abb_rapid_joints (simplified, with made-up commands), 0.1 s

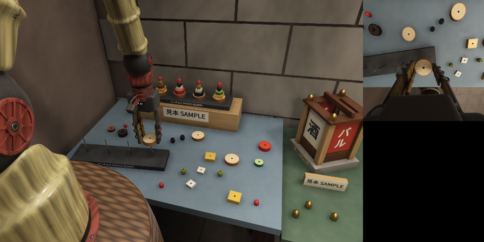R joints -12 32 37 92 0 18 6, 538 107 117, 0 0 -100, 10 -99 0, 49. Torso joints 416. Base. Camera -76 -282 685, 75 32 -58, 36 -93 -5
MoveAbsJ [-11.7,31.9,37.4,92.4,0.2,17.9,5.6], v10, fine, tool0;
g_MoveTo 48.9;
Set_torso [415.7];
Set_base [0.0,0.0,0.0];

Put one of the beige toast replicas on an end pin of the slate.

MoveAbsJ [-11.7,33.6,37.8,91.2,0.2,17.0,5.6], v80, fine, tool0;
g_MoveTo 47.7;
Set_base [0.2,0.0,0.0];
